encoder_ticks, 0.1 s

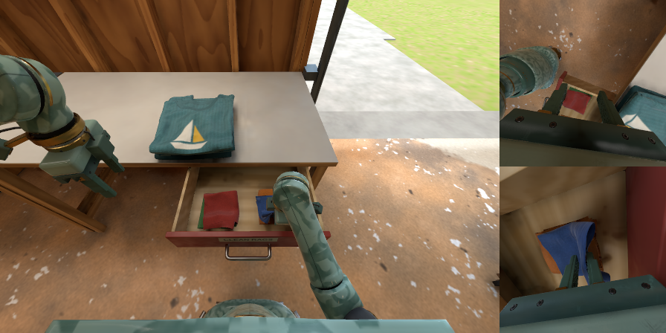R joints 14 -5 -25 113 42 -134 -18, 420 -93 743, 22 1 -98, -98 1 -22, 17. L joints 105 72 -88 129 133 -115 16, 392 303 971, 0 0 -100, 98 18 0, 56. Torso joints 268. Base. Head 0 52. Camera 171 0 1296, 62 0 -78, 0 -100 0
2204,1994,1765,3332,2526,518,1845,17,3239,2864,1051,3513,3562,737,2228,56,268,0,0,2048,2048,2634

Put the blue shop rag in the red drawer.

2206,1973,1778,3325,2534,482,1849,25,3239,2864,1051,3513,3562,737,2228,56,268,0,0,2048,2048,2634
